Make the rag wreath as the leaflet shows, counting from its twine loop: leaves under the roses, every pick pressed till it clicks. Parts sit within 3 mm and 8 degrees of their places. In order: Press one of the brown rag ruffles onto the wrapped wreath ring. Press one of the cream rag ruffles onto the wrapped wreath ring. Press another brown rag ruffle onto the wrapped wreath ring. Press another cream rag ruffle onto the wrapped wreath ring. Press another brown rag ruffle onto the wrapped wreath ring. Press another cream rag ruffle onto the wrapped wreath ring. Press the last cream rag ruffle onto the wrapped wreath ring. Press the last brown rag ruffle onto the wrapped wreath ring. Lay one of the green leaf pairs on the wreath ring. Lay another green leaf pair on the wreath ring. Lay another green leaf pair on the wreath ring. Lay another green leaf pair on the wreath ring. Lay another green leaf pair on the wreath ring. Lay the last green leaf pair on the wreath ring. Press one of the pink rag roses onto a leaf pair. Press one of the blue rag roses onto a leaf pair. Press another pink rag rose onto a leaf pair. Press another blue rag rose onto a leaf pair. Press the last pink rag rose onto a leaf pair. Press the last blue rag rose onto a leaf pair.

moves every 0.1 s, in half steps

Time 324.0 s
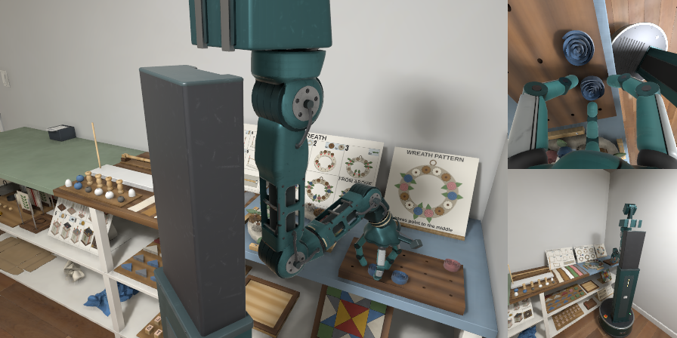C522 R586656451500600500404500472053t500466653i530517652m470517652e516615411

hold
R500500500
Rt500503500i498499500m502499500
Rt500505500i493496500m507496500
R500502500t500505500i491495500m509495500
Rt500505500i496498500m504498500
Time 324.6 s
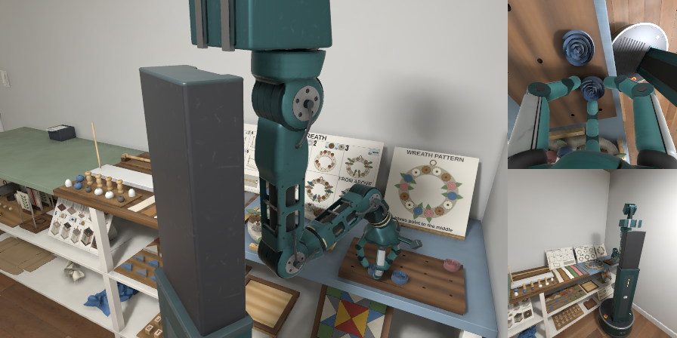C522 R586656451500600500404500472041t500470653i525514653m475514653e516615411

R500502500t500501500i499500500m500500501
Rt500513495i485491493m515492493
R500498500t500525489i470483483m529483483
R500482500t500533482i462478472m538478472
R500462500500498500500i463478473
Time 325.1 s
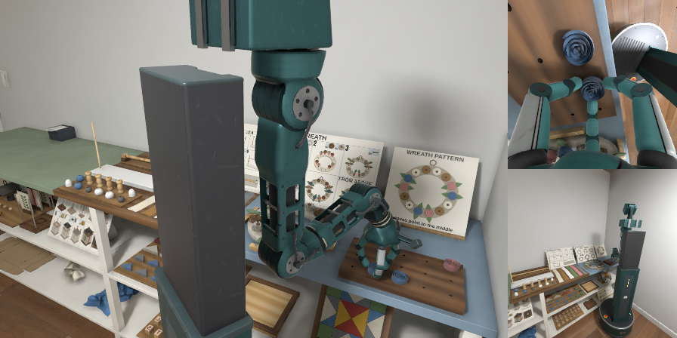C522 R586654451500600500404500472037t500473652i523514652m477513651e516615411

R500442500500494500500t500531483m537479474
R494430505500490500500
R462440522500486500500
R427460544500480500500
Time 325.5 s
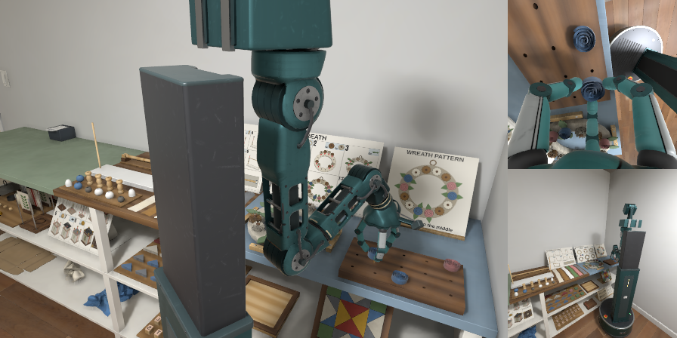C522 R583642453500600501406500465037t500473652i523513651m477513651e518615412

R406480555498480501500
R398494558498484501500
R398502558501484502500
R398504558501484502500
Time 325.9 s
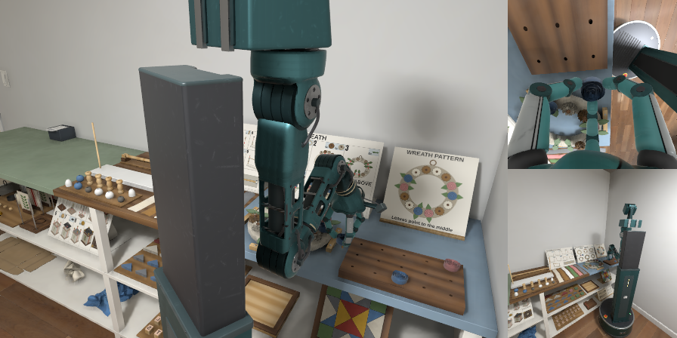C522 R562639465501600500412501452037t500473652i523513651m477513651e514615409

R398506558500482503500
R398506558500482503500
R397506560501482502500
R398504561501482502500
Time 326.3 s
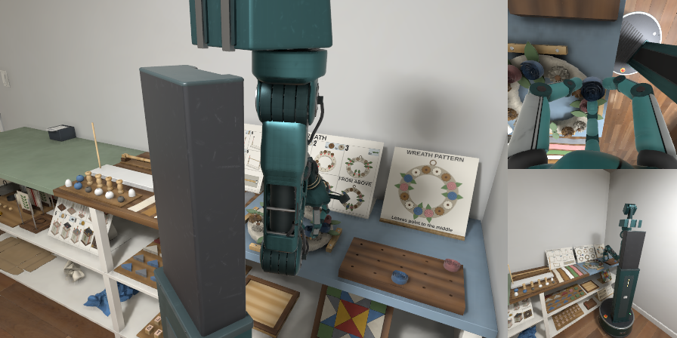C522 R540640478501600500419501441037t500473652i523513651m477513651e515615411

R398504561501482502500
R400504560501484502500
R408504554500484503500
R420504547500486503500
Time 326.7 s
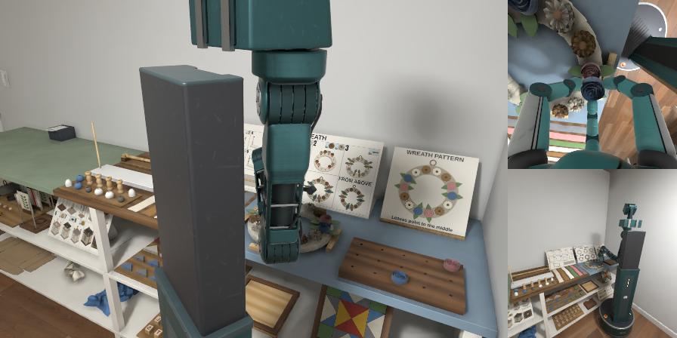C522 R521641489501600500426501433037t500473652i523513651m477513651e514614420

R437502536501490502500
R458502525501492502500
R480500513
hold
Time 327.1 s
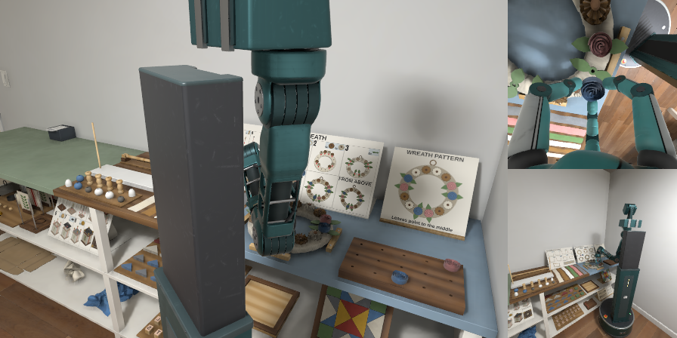C522 R509641496500600500431500427037t500473652i523513651m477513651e511613426

R500500500
hold
hold
R505516496
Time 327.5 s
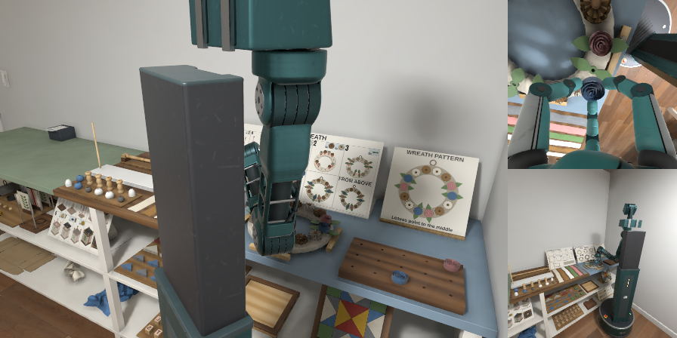C522 R509641496500600500431500427037t500473652i523513651m477513651e511613426

R511532494
R511538494
R508536497
R504534499
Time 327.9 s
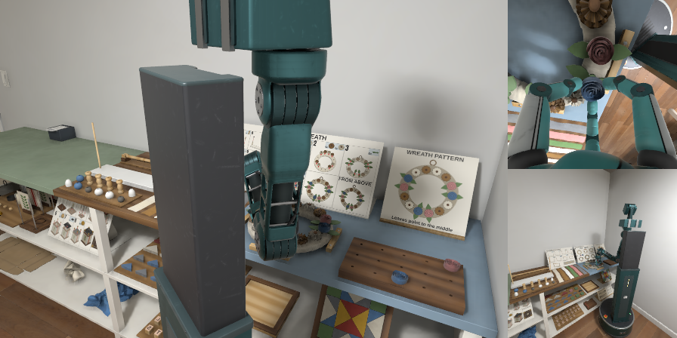C522 R511648495500600500431500427037t500473652i523513651m477513651e512614422

R503530500
R501516502
hold
R500500500
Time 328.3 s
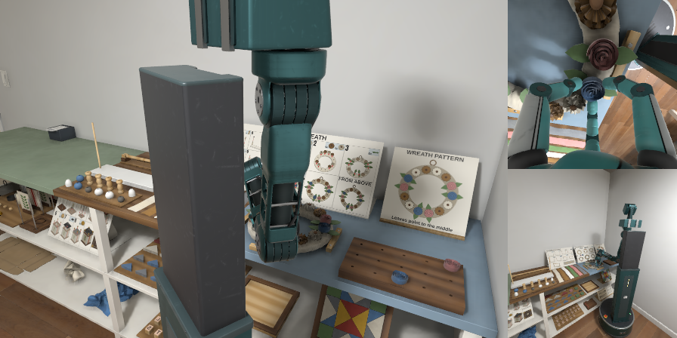C522 R511652495500600500431500427037t500473652i523513651m477513651e513614421

hold
R500502500
R500510500
R500520500i463479474m537480474
R500522500i463479474m537480474
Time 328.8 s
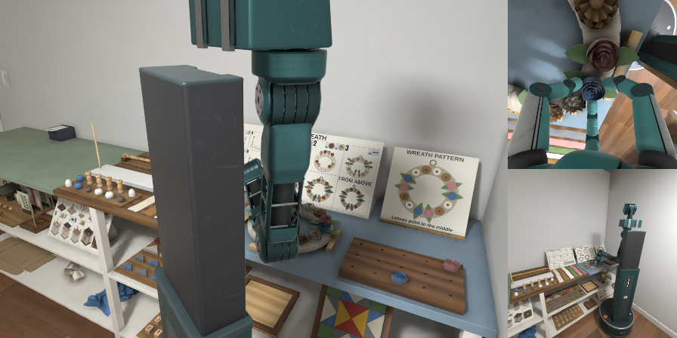C522 R511654495500600501431500427037t500473652i523514651m477513651e513614420

R499526498i463479474m537480474
R500528500
R500530500
hold
R500526500
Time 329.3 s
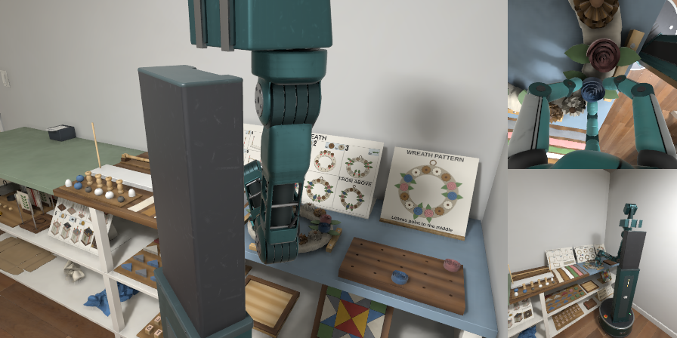C522 R511654495500600502431501427037t500473651i523513650m477513651e513614420

R500518500
R500506500
R500494500
R500484500
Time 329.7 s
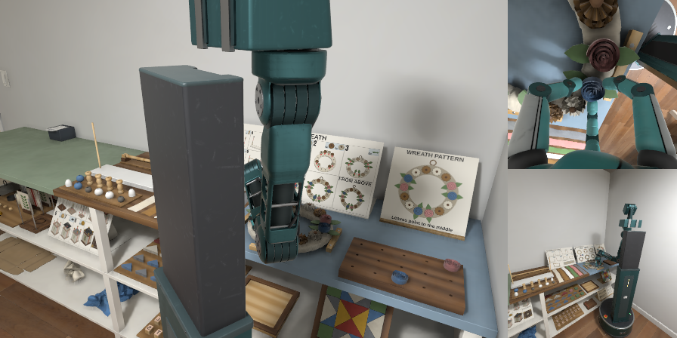C522 R511654495500600500431500427037t500473651i523513651m477513651e513614420

R500482500
hold
hold
hold
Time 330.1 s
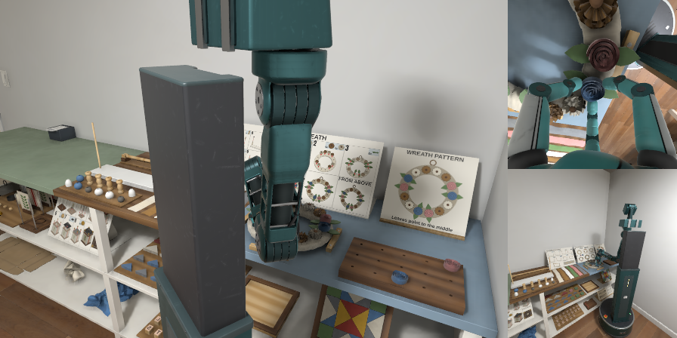C522 R511652495499600500431500427037t500473651i523513651m477513651e513614421

hold
R500510500t500516493i480488490m520488490
R502520499t500499500i499500500m501500500
R502516499i501500500m499500500
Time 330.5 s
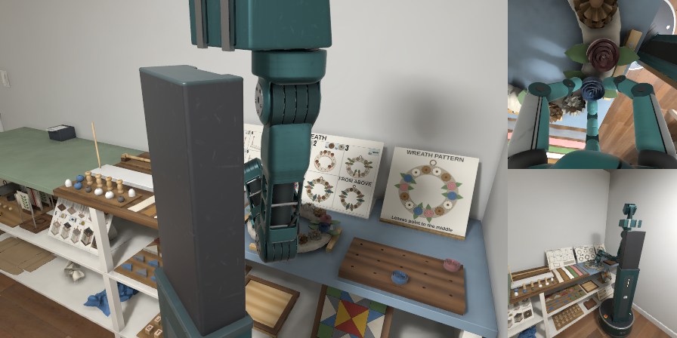C522 R511654495499600500431500427039t500472651i524514651m476514651e513614420

R500502500t500499500i501500500m499500500
R500488500t500499500i501501500m499500500
R503470500499502498500t500498500i501501500m499501500
R513454497499506498500t500497500i502501500m498501500
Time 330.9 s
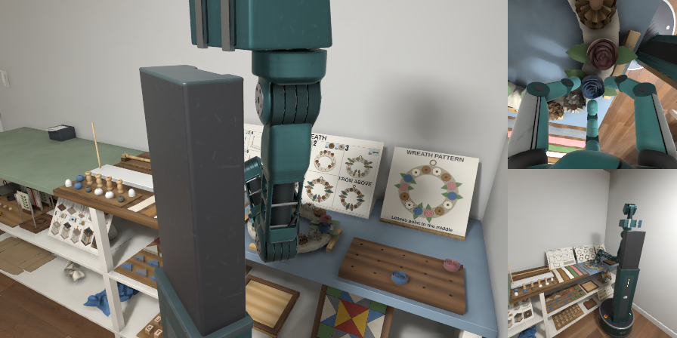C522 R511652495500600500431500427043t500470652i526515652m475515652e512614421

R528448491500512500500i503502500m497502500
R561466481500516500500t500497500m497502500
R592488472500518500500i502501501m497502501
R607500468498518501500t500499501i502501501
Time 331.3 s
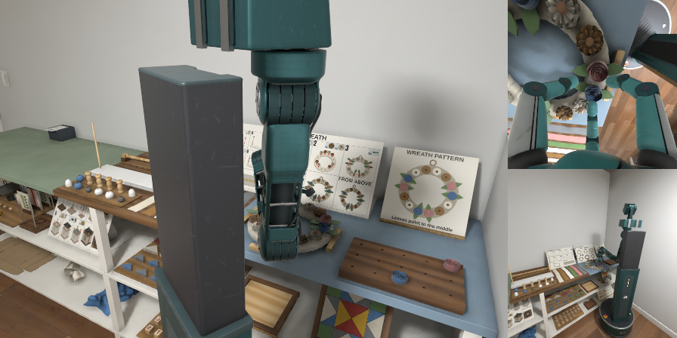C522 R523644492500600500424500436050t500466652i529517652m471517652e514614420

R610502468500518500500t500499501
R608504470499518498500
R606504471499518498500
R606504471500518497500
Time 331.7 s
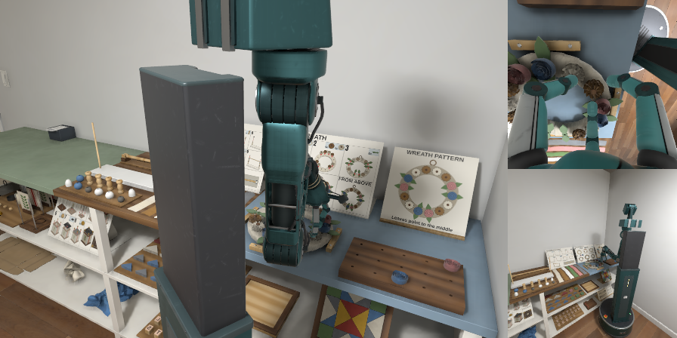C522 R547644485499600500415499447052t500465653i530517652m470517653e517615418

R606504471500520497500
R608504470499520498500
R608502470499518498500
R608502470500518497500
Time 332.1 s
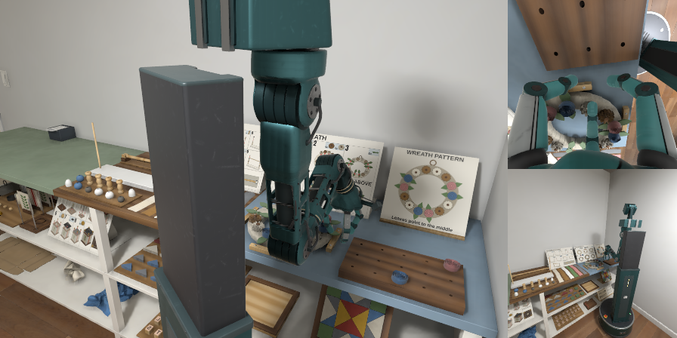C522 R570645478499600500409499459052t500465653i530517652m470517653e522614420

R608504470500518497500
R608504470500520497500
R608502472499520498500
R606502471499518498500
